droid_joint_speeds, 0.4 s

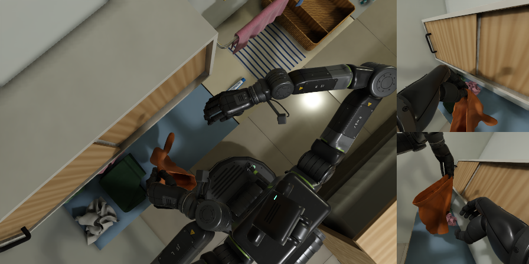R joints 159 62 -127 122 -26 25 154, 410 -90 343, 15 56 -81, 44 70 56, 39, tips 15 20 124, 21 74 125, 4 74 125, -13 75 122, -28 77 109. L joints 153 38 -87 120 86 -111 134, 418 152 424, 55 -19 -81, -57 -80 -20, 0, tips 15 -42 124, 21 -53 127, 4 -47 125, -12 -47 122, -28 -49 110. Torso joints 186. Base. Camera 354 55 1179, 8 -9 -99, -71 -70 0

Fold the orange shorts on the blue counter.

[0.00, 0.00, 0.00, 0.00, 0.00, 0.00, 0.00, 0.59, 0.000, 0.000, 0.000, 0.000, 0.000, 0.000, 0.000, 0.000, 0.000, 0.000, 0.000, 0.000, 0.000, 0.000, 0.000, 0.00, 0.00, 0.00, 0.00, 0.00, 0.00, 0.00, 1.00, 0.000, 0.000, 0.000, 0.000, 0.000, 0.000, 0.000, 0.000, 0.000, 0.000, 0.000, 0.000, 0.000, 0.000, 0.000, 0.000, 0.000, 0.000, 0.000]
